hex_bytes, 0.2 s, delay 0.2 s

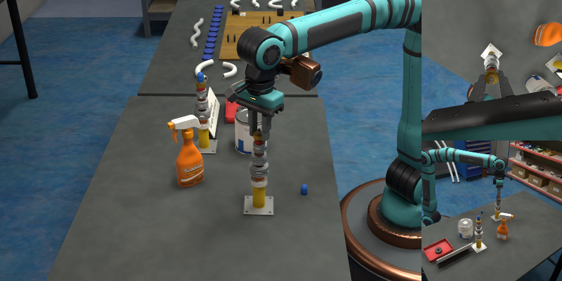R 92 736 1214, 0 100 1, -73 0 68, 28. Camera 967, -2 53 85, 100 4 0

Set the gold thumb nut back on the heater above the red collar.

8037FE8047FE8005F29C9
